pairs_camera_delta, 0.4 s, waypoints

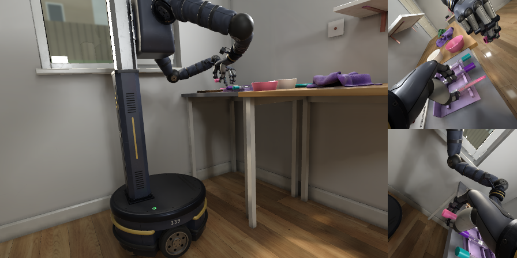R 139 -285 1285, -13 89 43, -58 -42 70, 14, tips 15 30 124, 24 59 126, 6 60 125, -10 43 56, -22 42 51. L 225 -296 1437, 16 98 -8, -56 15 82, 30, tips 15 -24 124, 24 -69 125, 6 -69 125, -10 -41 63, -22 -39 58. Base. Camera 807, -6 -98 -17

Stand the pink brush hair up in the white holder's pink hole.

R: position x=+14 y=-7 z=-36 rotation rx=-0.8 ry=-0.1 rz=+0.0 grip=-14 thumb thumb_x=+3 thumb_y=+14 thumb_z=-4 index index_x=-1 index_y=-8 index_z=-3 middle middle_x=-1 middle_y=-6 middle_z=-3 ring ring_x=+0 ring_y=+0 ring_z=-1 little little_x=+1 little_y=+0 little_z=+0 | L: position x=-41 y=-8 z=-33 rotation rx=-1.0 ry=-0.3 rz=+16.1 grip=-1 thumb thumb_x=+0 thumb_y=+0 thumb_z=+0 index index_x=+0 index_y=+0 index_z=+0 middle middle_x=+0 middle_y=+0 middle_z=+0 ring ring_x=+0 ring_y=+0 ring_z=+2 little little_x=+0 little_y=+0 little_z=+1 | base forward=+0 left=+0 turn_left=+0.0
